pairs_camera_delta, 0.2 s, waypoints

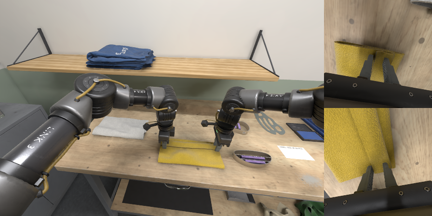R 274 192 658, 1 79 61, 13 -60 79, 24. L 14 183 672, 0 80 61, 12 -60 79, 24. Base. Head 6 34. Camera 713, 0 -82 -57

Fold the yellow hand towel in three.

R: position x=+0 y=+1 z=+0 | L: position x=+0 y=+0 z=+1 rotation rx=+0.2 ry=+0.0 rz=-0.1 grip=-1 | base forward=-1 left=+0 turn_left=+0.0 | head pan=-0.2 tilt=-0.1
